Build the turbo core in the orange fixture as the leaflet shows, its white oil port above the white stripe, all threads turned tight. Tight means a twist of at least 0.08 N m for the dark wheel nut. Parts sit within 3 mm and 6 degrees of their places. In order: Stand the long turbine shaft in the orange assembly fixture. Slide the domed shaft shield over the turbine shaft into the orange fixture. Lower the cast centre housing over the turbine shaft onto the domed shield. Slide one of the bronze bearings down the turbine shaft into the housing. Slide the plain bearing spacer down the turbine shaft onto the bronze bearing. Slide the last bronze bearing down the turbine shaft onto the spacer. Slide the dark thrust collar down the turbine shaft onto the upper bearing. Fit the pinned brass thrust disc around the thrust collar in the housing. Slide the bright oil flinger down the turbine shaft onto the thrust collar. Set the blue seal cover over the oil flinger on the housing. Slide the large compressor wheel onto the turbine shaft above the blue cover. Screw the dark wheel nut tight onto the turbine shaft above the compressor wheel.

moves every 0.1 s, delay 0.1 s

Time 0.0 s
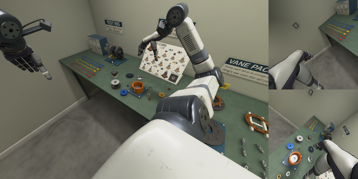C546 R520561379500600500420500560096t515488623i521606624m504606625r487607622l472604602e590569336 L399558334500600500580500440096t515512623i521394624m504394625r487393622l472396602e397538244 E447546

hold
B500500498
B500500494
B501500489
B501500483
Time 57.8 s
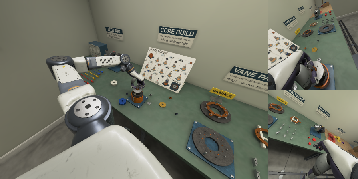C543 R631561160500600500584500554096t515488623i521606624m504606625r487607622l472604602e567570109 L507611370497597476401500512008t517472607i518442609m506455563r490458556l478458551e417553345 E557543

L500501500
L500501500
hold
hold
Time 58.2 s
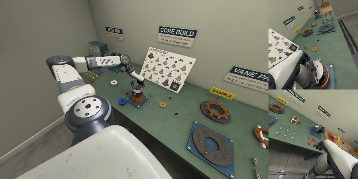C543 R631561160500600500584500554096t515488623i521606624m504606625r487607622l472604602e567570109 L507612370497597476401500512008t517472607i518442609m506455563r490458556l478458551e417553345 E557543

Lt500499499i501504499
Lt500500499i500501500
Lt500502500i500498500
Lt499505500i499495499
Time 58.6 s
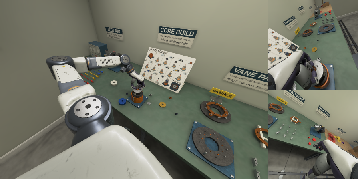C543 R631561160500600500584500554096t515488623i521606624m504606625r487607622l472604602e567570109 L507612370497597476401500512008t517472607i518442609m506455563r490458556l478458551e417553345 E557543

Lt499509501i498487499m500501503r500501502l500501501
Lt500503500i499490500m500500506r500503503l501503503
Lt500499500i499494500m500500506r500501506l501502505
Lt501497499m500500506r500501504
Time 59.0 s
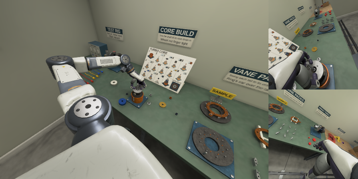C543 R631561160500600500584500554096t515488623i521606624m504606625r487607622l472604602e567570109 L507612370497597476401500512020t516479607i517431608m506456567r490460558l478461553e417553345 E557543

Lm500500505r500500503l500500502
Lm500501504r500500502l500500502
L500499500m500500503r500500502
Lr500500502
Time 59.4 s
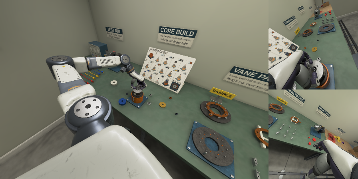C543 R631561160500600500584500554096t515488623i521606624m504606625r487607622l472604602e567570109 L507612370497597476401500512018t517476606i517430608m506456573r490460563l478461557e417553345 E557543

Lm500500501r500500502l500500502
Lr500500502
Lr500500502
L500499500l501500501
L500490500
L500478500
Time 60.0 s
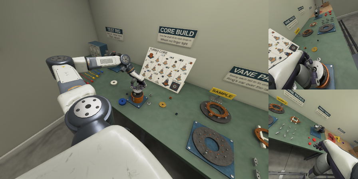C543 R631561160500600500584500554096t515488623i521606624m504606625r487607622l472604602e567570109 L507611370497597476401500512017t517476606i517430608m506456574r490460566l479461559e417553344 E557543

L501464500
L505459501500501500500
L521477508500504500500
L538503516499508500500
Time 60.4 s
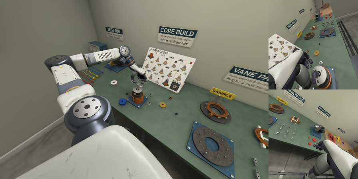C543 R632561160500600500584500554096t515488623i521606624m504606625r487607622l472604602e567570110 L510597372497597476401501514017t517476606i517430608m506456574r490460566l479461559e420553347 E557543

L545524519499511500500
L542536518500512500500e549502529
L535543514501513500500e548502525
L528546511501513500500e546506520
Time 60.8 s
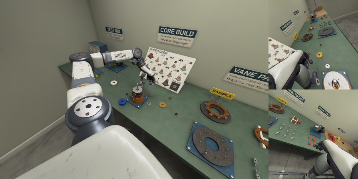C543 R631562160500600500584500554096t515488623i521606624m504606625r487607622l472604602e566570109 L525608377493597476404501529017t517476606i517430608m506456574r490460566l479461559e434555356 E557543

L521550508501511500500e541510515
L516549507501509500500
L508542504501506500500
L503531501501504500500
